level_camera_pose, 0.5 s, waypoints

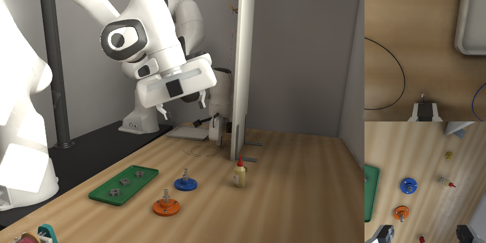R 6 126 649, 33 95 -1, 94 -33 -7, 80. L 148 319 962, 0 100 0, 37 0 93, 0. Camera 1118, 0 24 97, 100 0 0
R501532412533595499594467493080 L537580490500600500537500593000

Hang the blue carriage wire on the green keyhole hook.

L530568494504600495577501564000
